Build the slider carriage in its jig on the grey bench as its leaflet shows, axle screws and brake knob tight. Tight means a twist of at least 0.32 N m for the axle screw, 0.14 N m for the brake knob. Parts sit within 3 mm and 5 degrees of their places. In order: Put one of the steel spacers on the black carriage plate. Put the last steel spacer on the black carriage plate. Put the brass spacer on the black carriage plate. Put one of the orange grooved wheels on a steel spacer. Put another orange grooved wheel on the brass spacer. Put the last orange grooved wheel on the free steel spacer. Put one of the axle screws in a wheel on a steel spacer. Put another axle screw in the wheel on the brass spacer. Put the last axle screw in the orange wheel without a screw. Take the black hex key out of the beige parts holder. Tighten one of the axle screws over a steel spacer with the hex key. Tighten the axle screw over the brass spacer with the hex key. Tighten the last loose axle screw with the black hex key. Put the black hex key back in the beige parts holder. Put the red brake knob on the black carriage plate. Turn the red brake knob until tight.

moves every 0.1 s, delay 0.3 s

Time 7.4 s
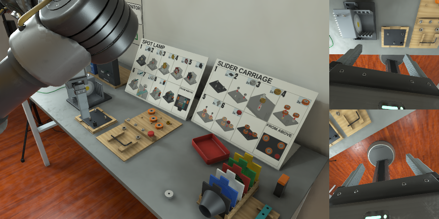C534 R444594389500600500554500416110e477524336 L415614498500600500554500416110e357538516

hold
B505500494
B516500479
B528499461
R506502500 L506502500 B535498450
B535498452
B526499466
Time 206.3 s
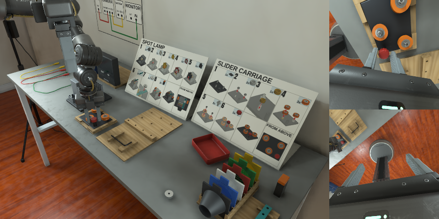C534 R450557377500600500540500408110e474486320 L425664468500600500593500537034e400560512

L500500500500441499500
L500500500500440500500e496507501
L500500500500440500500
L500500500500440500500
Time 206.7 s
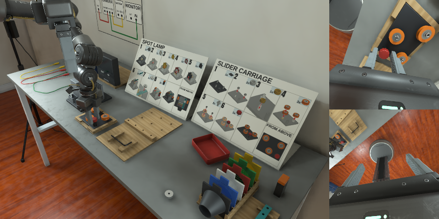C534 R450557377500600500540500408110e474486320 L425664468500600500533500594034e397564513

L500500499500440500500
L500500500500439500500
L500500500500439500500e497505500
L500500500500440500500
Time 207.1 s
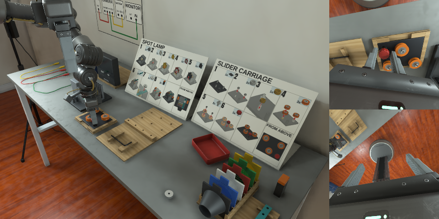C534 R450557377500600500540500408110e474487320 L425664468500600500451500587034e395567514

L500500500500440500500
L500500500500440500500
L500500500500440500500e502497500
L500500500500440500500
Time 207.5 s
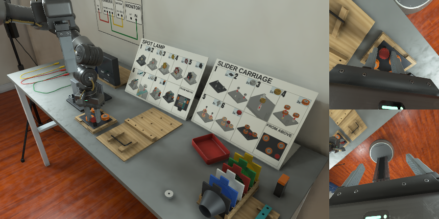C534 R450557377500600500540500408110e474486320 L425664468500600500402500520034e394570514

L500499500500444500482
L499500499500464500500
L500500500500485500500
hold
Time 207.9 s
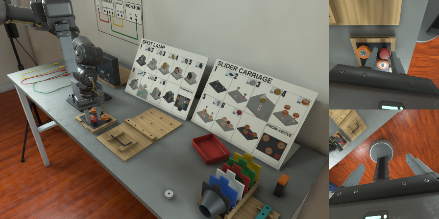C534 R450557377500600500540500408110e474486320 L425664468500600500421500439034e393571514

L500500500500504500500
L500500500500524500500
L500500500500546500500e505492500
L500500500500557500500
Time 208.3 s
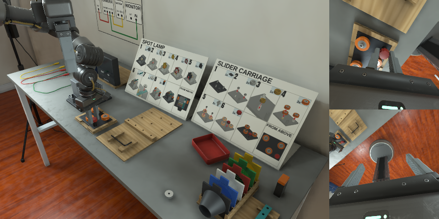C534 R450557377500600500540500408110e474486320 L425664468500600500445500416025e392572514

L500500500500559500500
L500500500500560500500
L500500500500560500500e507490498
L500500500501560500500
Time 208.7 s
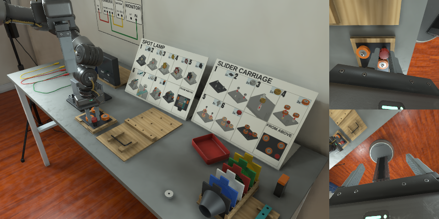C534 R450557377500600500540500408110e474487320 L425664468500600500410500457025e394570514

L500500500501560500500
L500500500501560500500
L500500500500560501500
L500500500501560501500e508490498
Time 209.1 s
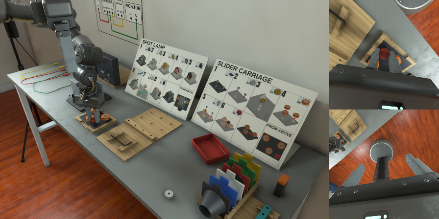C534 R450557377500600500540500408110e474486320 L425664468501600500408501539025e396566514

L500500500501561500500
L500500500501560500500
L500500500501559500500e508490497
L500500500501560500500
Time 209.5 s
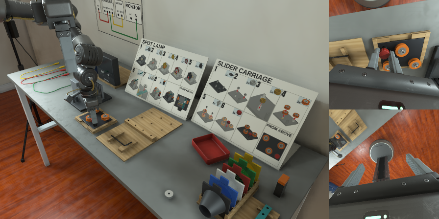C534 R449557377500600500540500408110e474486320 L425664468500600500469501595025e398563513

L500500500501561500500
L500500500501560500500
L500500500500559500500e507491496
L500500500500559499500e503495498
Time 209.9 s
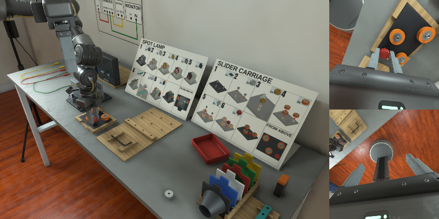C534 R450557377500600500540500408110e474487320 L425664468500600500551500586025e400559512

L500500500500561499500e500499500
L500500500500560499500
L500500500500555499500
L500500500500536500500
